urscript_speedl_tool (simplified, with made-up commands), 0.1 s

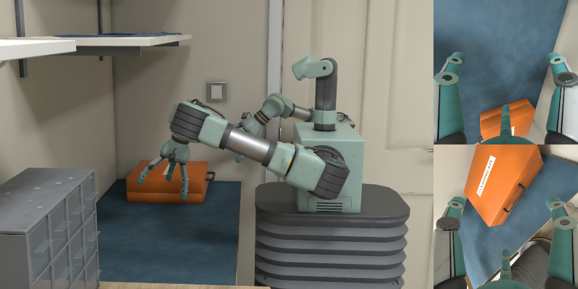R 59 455 2062, -69 72 4, 72 69 -4, 142, tips 0 -83 147, 71 41 146, -71 41 146. L -163 481 1644, -34 94 3, -85 -29 -43, 142, tips 0 82 146, 71 -41 147, -71 -41 146. Base. Camera 643, 0 21 98, 100 0 0

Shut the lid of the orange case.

halt
